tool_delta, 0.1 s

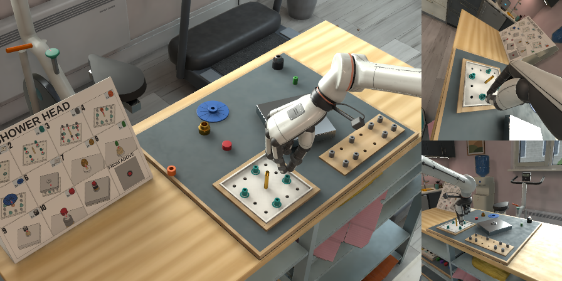R 192 1082 1033, 1 100 0, -98 1 -22, 0, tips 21 57 176, 24 74 178, 9 62 97, -14 58 86, -31 57 78. Base. Camera 2008, 0 69 72, 100 0 0

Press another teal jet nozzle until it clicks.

R477517496500500500500t500503499i501495499m500500500r500500500l501500500 B500500500
